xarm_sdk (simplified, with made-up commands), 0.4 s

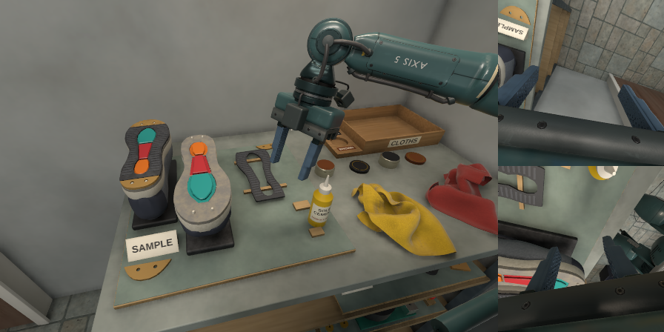R 428 -222 187, -10 27 -96, -91 -41 -2, 58. L 451 284 292, 0 0 -100, 0 100 0, 110. Base. Head -19 38. Camera 111 -29 468, 74 -26 -62, -33 -94 0
right.set_servo_cartesian([428.1, -221.7, 187.2, -179.0, 17.0, -65.7])
right.set_gripper_position(450)
left.set_servo_cartesian([450.8, 283.6, 291.5, -180.0, 0.0, -180.0])
left.set_gripper_position(850)
base.move(0.0, 0.0, 0.0)
head.move(-19.5, 38.1)

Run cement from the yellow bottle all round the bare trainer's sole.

right.set_servo_cartesian([377.0, -300.6, 186.0, -179.1, 34.9, -97.8])
left.set_servo_cartesian([450.6, 283.5, 291.6, -180.0, 0.0, -180.0])
base.move(-0.2, -0.2, 0.0)
